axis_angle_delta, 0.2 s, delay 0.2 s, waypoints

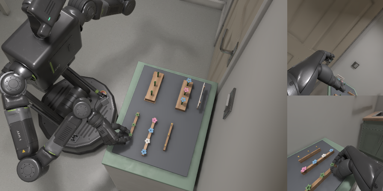R 518 -121 46, 52 49 -69, 71 -70 4, 2, tips 15 33 124, 16 57 125, 6 43 72, -10 40 64, -21 39 58. L 285 396 291, 69 -72 -9, -72 -67 -21, 96, tips 15 12 123, 21 -106 124, 4 -106 125, -13 -107 122, -28 -104 102. Base. Camera 745 -391 1240, -21 35 -92, 85 53 1

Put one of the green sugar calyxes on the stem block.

right position: -0.7 3.1 3.0; rotation: 0.14 0.20 0.97 0.7; gripper: 0.0; thumb: 0.0 0.2 0.0; index: 0.0 -0.1 0.0; middle: 0.0 0.0 0.0; ring: 0.0 0.0 0.0; little: 0.0 -0.1 0.1
left position: -0.1 0.0 0.0; rotation: 0.92 -0.40 0.03 0.1
base: 0.0 -0.1 0.0
